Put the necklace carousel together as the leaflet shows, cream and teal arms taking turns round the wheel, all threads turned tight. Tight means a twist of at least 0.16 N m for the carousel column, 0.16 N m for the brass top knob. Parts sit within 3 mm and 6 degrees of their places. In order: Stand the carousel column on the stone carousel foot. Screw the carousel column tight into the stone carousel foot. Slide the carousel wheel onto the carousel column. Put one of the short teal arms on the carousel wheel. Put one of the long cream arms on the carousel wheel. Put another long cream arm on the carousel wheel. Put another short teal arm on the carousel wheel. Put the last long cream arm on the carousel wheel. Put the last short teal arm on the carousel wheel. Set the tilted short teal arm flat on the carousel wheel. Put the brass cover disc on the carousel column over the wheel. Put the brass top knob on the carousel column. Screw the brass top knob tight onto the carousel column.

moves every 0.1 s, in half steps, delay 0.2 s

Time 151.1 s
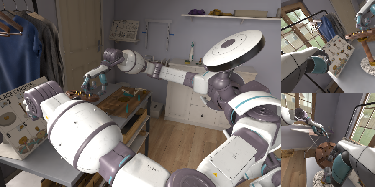C522 R451602486505591458417480448013t525534634i527579635m509556578e536599607 L413603417477594524566533432000t545404617i540364650m507451581e533594328

R502496502504500497500
R502494502507500495500
R500490500511500492500
R500490498513500492500
R500486498516502489500
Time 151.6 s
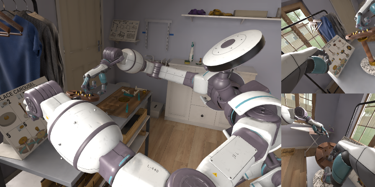C522 R451601486508592462417485447013t525534634i527579635m509556578e534597605 L413603417477594523566533432000t545404617i540364650m507451581e533594328

R500486498518502487500
R500486498518500487500
R500488498516500489500
R500490498515500491500
